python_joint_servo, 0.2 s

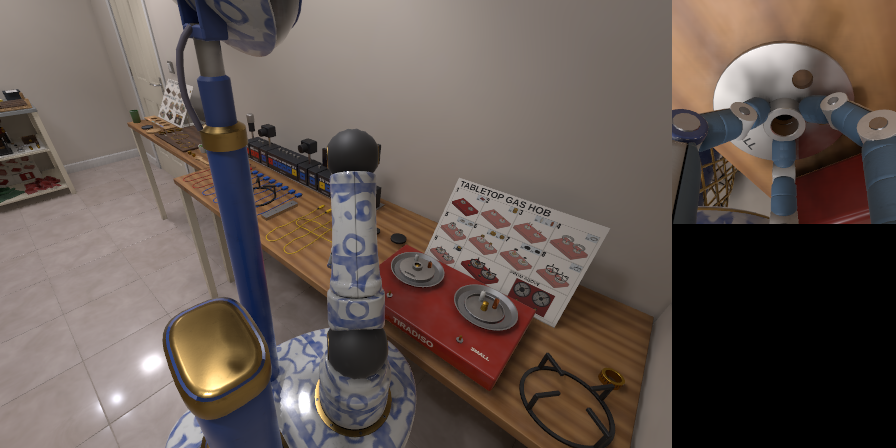R joints -57 27 -3 117 -1 37 106, 297 323 20, 1 -4 -100, 63 -77 4, 23, tips 0 -19 146, 18 10 147, -16 9 146. Torso joints 528. Base. Camera -190 -265 731, 50 66 -56, 80 -59 1
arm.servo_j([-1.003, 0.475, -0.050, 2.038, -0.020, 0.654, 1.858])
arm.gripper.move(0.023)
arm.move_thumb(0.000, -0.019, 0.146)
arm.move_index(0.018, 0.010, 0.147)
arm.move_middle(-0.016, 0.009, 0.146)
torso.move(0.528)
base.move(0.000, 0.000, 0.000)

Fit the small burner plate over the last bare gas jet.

arm.servo_j([-1.006, 0.466, -0.053, 2.037, -0.023, 0.667, 1.861])
arm.gripper.move(0.008)
arm.move_thumb(0.000, -0.008, 0.141)
arm.move_index(0.000, 0.000, 0.138)
arm.move_middle(0.000, 0.000, 0.137)
